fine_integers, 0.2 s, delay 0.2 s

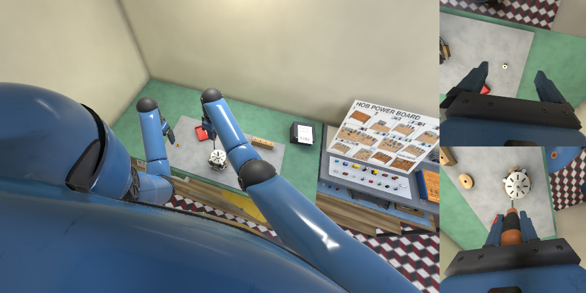R 491 248 224, 0 0 -100, -99 10 0, 30. L 400 480 165, 0 0 -100, -10 99 0, 94. Base. Head 25 60. Camera 89 28 912, 45 21 -87, 43 -90 0
49071,24780,22394,21055,-23302,10,3011,39972,48003,16471,1597,-31366,-20,9400,0,0,0,4405,10529

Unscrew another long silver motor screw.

49232,24676,22060,29231,-11470,24,2447,40022,48028,16431,1596,-31359,-15,9400,2,5,-4,4384,10529
